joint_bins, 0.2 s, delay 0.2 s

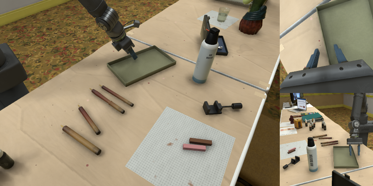R joints -64 47 99 50 12 -68, 246 541 781, 5 46 -88, 99 -11 0, 50. Camera 852 66 1302, -52 46 -72, 65 76 1

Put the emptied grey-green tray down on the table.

128 124 129 115 131 141 116
